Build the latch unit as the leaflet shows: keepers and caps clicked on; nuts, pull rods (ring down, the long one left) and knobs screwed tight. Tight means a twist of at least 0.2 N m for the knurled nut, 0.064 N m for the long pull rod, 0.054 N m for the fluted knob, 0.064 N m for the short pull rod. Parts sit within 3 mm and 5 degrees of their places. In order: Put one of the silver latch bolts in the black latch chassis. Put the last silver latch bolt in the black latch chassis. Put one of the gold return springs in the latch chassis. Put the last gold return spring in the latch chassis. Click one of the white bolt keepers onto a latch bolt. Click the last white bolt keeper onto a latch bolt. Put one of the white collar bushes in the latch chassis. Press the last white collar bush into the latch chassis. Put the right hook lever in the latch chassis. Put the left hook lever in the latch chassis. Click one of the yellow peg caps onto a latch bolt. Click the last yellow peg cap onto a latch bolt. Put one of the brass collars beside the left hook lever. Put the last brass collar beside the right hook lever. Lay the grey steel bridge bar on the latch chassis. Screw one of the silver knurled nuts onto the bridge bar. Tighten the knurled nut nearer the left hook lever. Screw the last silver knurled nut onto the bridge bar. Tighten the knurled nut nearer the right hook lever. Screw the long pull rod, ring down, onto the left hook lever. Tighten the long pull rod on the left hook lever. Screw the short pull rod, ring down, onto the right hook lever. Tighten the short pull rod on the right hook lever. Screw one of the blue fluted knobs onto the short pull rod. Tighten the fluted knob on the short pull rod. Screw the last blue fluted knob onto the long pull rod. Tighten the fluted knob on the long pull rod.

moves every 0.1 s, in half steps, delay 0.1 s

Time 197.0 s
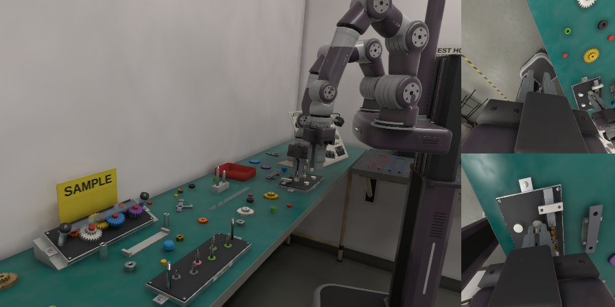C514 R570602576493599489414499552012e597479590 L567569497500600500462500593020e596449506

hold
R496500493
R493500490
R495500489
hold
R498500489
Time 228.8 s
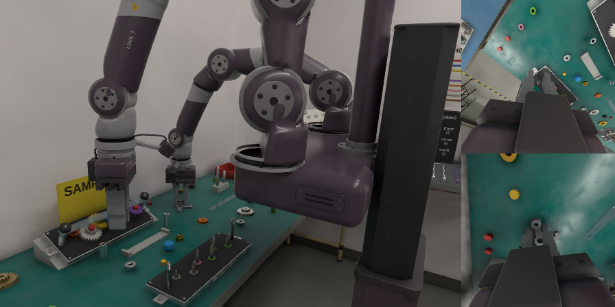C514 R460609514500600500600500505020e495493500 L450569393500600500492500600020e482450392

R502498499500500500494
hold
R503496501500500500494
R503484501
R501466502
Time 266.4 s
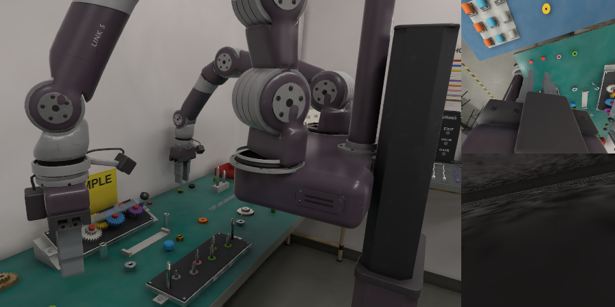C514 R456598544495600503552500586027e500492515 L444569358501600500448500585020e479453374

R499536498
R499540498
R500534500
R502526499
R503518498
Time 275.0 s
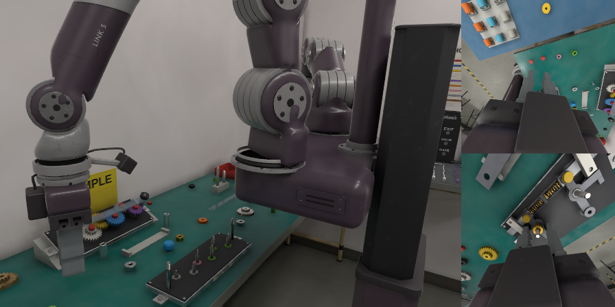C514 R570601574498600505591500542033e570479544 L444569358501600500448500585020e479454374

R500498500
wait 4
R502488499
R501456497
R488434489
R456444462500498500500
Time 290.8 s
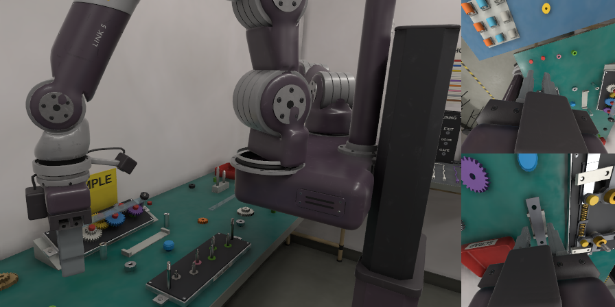C514 R549604601500600500585500448037e555499551 L444569358501600500448500585020e479454374

hold
R502498499
hold
R502498499500500500494
hold
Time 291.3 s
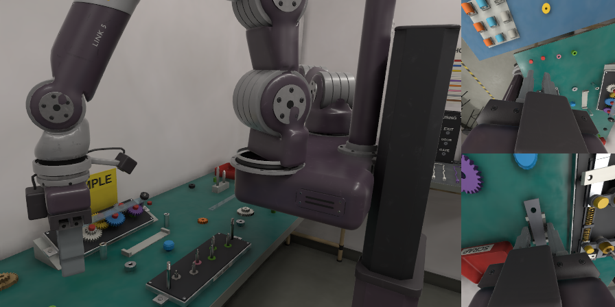C514 R549607600500600500585500448037e555501551 L444569358501600500448500585020e479454374

R502498499500500500494
hold
R501496497500500500494
hold
R502490499
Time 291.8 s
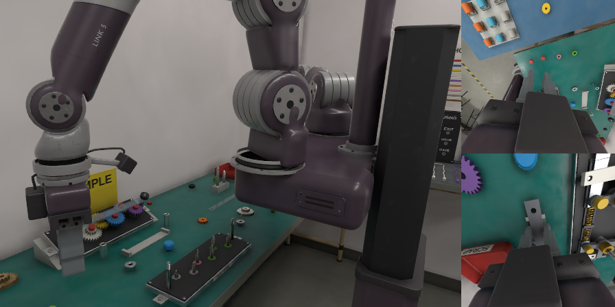C514 R549607600500600500585500448024e555502551 L444569358501600500448500585020e479454374

R502456499
R507422496502500499494
R532422479
R562442460
R579462449498500501500
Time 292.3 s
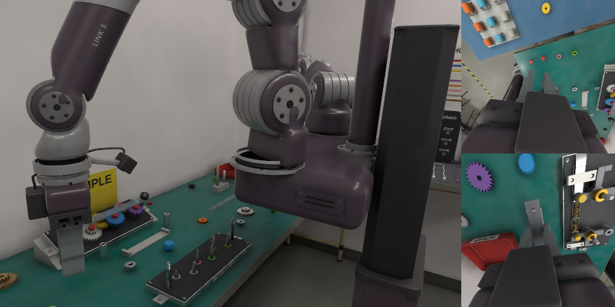C514 R552595599500600501585500448024e557489549 L444569358501600500448500585020e479454374

R584476446
R578486452
R567494457
R544506469
R524514485
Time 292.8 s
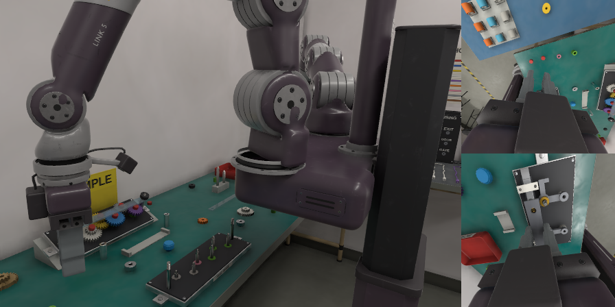C514 R572590586500600501585501448024e570477545 L444569358501600500448500585020e479454374

R510512493
hold
R501498497
hold
R501498497500500500490
R502502499
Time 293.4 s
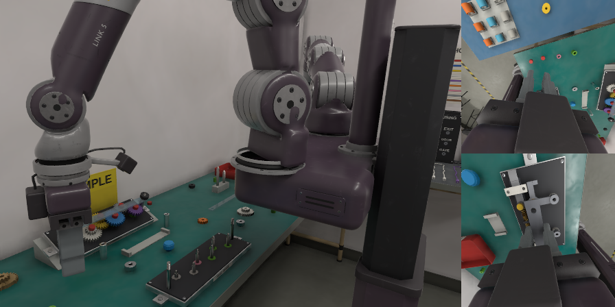C514 R575592584500600501585500448024e572478545 L444569358501600500448500585020e479454374

R500504500
R500504500
R500504500
R501504497
R501502497
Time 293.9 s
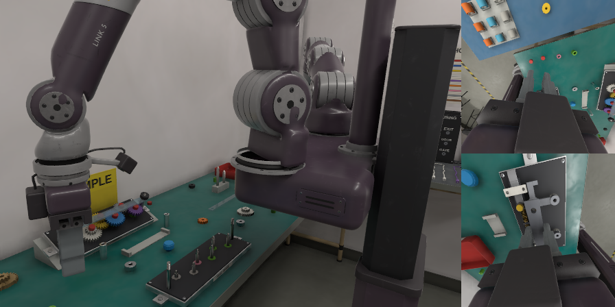C514 R575594585500600500585500448023e572479545 L444569358501600500448500585020e479454374

R501502497
R501502497
R501506497
R499508498
R499508498
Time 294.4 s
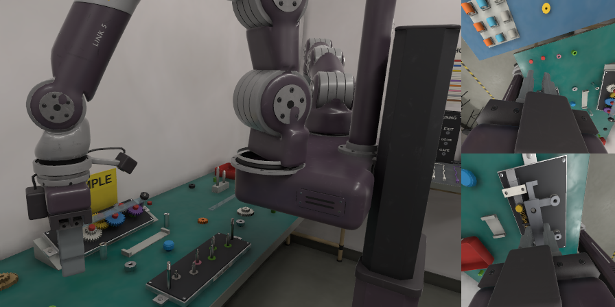C514 R575595585500600501585500448023e572480546 L444569358501600500448500585020e479454374

R501508497
R501508497
R501506497
R499504498
R499502498
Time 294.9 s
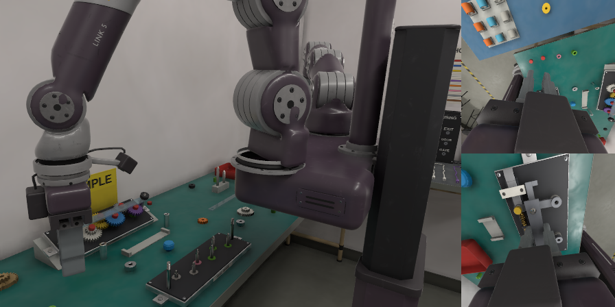C514 R575598585500600501585500448023e572482547 L444569358501600500448500585020e479454374

R501498497
hold
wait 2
R499498498
hold
hold
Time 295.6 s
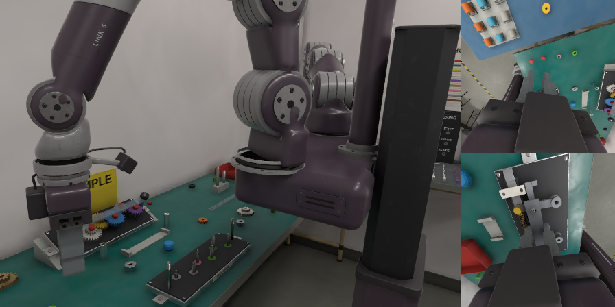C514 R575598585500600500585500448023e572482547 L444569358501600500448500585020e479454374

hold
R497500499500498500500
hold
R498500497
R501500497
R502500496
hold
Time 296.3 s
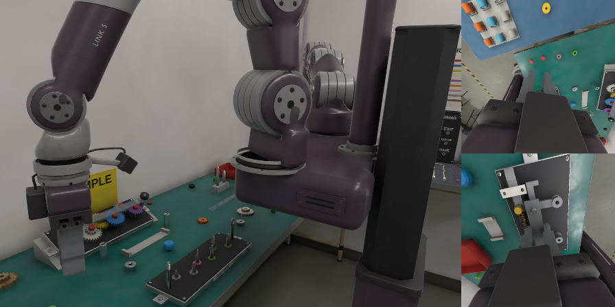C514 R575598585500600500586500449023e572483547 L444569358501600500448500585020e479454374

R502500499
hold
R500500500
hold
hold
R501500497
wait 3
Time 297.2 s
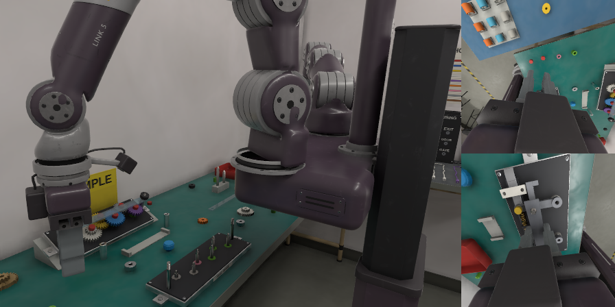C514 R575598585500600500586500449023e572483547 L444569358501600500448500585020e479454374

R501502497
R501504497
R501506497
R500498500
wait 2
R501498497
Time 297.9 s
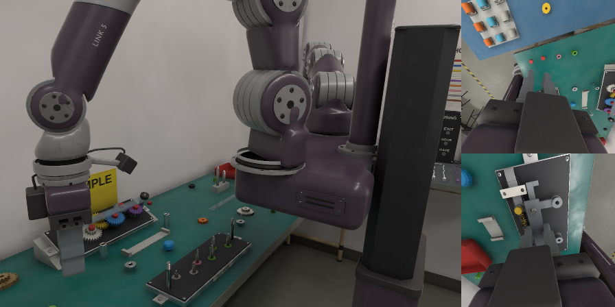C514 R575598585500600500586500449023e572483547 L444569358501600500448500585020e479454374

hold
hold
R502500496
R502500496500502500500
hold
R502498499
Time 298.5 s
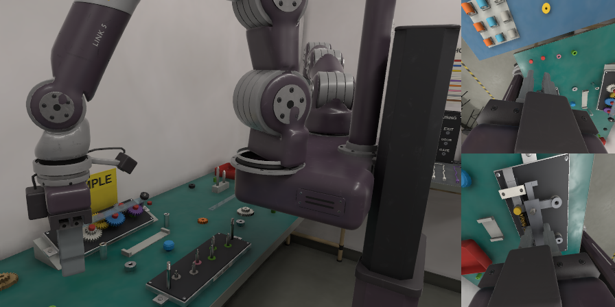C514 R575599585500600500585500448023e572483547 L444569358501600500448500585020e479454374

hold
R501498502
hold
R497496499
R496496498
R498498497
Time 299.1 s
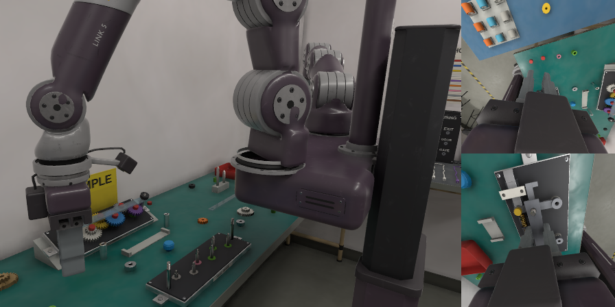C514 R575599585500600500585500448023e572483547 L444569358501600500448500585020e479454374

R498498497
R500498496
hold
R501498494
hold
R501498497
R501498497500500500500
hold
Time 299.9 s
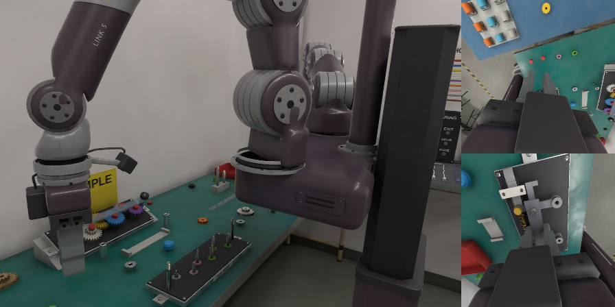C514 R575599585500600500585500448023e572483547 L444569358501600500448500585020e479454374

hold
hold
R501500497
R501502497501500502500
R501502497
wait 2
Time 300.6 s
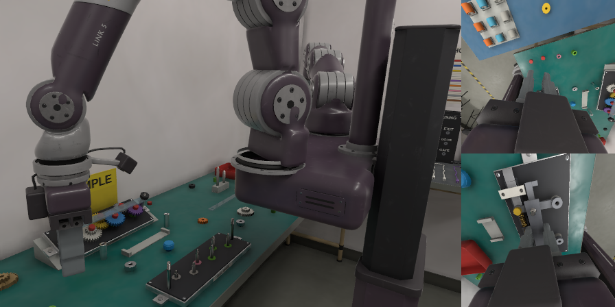C514 R575599585500600501585501448023e572483547 L444569358501600500448500585020e479454374

R499500498500500500515 L501500497500500500519
R499500498500500500508
hold
hold
R502482499 L501506516500496500500
R502454499 L500518548500490500500
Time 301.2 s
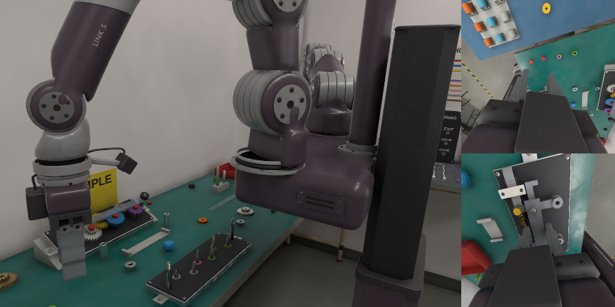C514 R575600585500600501585501448031e572484547 L444569358501600500448500585039e479454374

R486434478500492500500 L499532579500482500500
R457432445500480500500 L500542603500476500500
R435440418500472500500 L498546615501474502500
R428452404497470499500 L501548619503474501500
R425460399497468499500 L502550620503474501500
